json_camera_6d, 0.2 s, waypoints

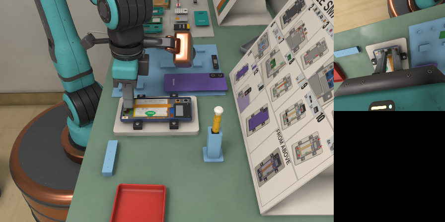R -87 -27 726, -5 75 66, 2 -66 75, 17. Camera 1364, -3 -75 -66
{"arm": {"position": [-0.087, -0.027, 0.726], "rotation": [-0.999, -0.047, -0.020, 0.016, -0.659, 0.752], "gripper": 0.017}}

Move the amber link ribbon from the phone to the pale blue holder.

{"arm": {"position": [-0.087, -0.019, 0.733], "rotation": [-0.999, -0.049, -0.017, 0.020, -0.660, 0.751], "gripper": 0.017}}
